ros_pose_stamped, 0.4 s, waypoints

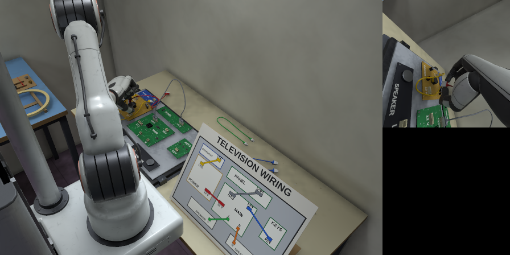R 406 533 93, 59 4 -81, 42 84 34, 8, tips 24 45 155, 25 84 157, 9 64 89, -14 61 79, -32 60 72. Base. Camera -111 -494 967, 47 58 -67, 78 -63 0
pose: {position: {x: 0.4056, y: 0.5333, z: 0.0928}, orientation: {x: 0.261, y: 0.913, z: 0.104, w: 0.294}}
gripper: {position: 0.0075}
thumb: {thumb_x: 0.0241, thumb_y: 0.0454, thumb_z: 0.1547}
index: {index_x: 0.0253, index_y: 0.0842, index_z: 0.1572}
middle: {middle_x: 0.0092, middle_y: 0.0641, middle_z: 0.0887}
ring: {ring_x: -0.0142, ring_y: 0.0615, ring_z: 0.0793}
little: {little_x: -0.0317, little_y: 0.0600, little_z: 0.0721}
base: {forward: 0.0000, left: 0.0000, turn_left: 0.000}

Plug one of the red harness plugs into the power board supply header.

pose: {position: {x: 0.4071, y: 0.5339, z: 0.0825}, orientation: {x: 0.076, y: 0.895, z: 0.028, w: 0.440}}
gripper: {position: 0.0000}
thumb: {thumb_x: 0.0260, thumb_y: 0.0601, thumb_z: 0.1487}
index: {index_x: 0.0281, index_y: 0.0694, index_z: 0.1495}
middle: {middle_x: 0.0092, middle_y: 0.0641, middle_z: 0.0886}
ring: {ring_x: -0.0143, ring_y: 0.0618, ring_z: 0.0790}
little: {little_x: -0.0312, little_y: 0.0600, little_z: 0.0721}
base: {forward: -0.0001, left: 0.0000, turn_left: 0.001}
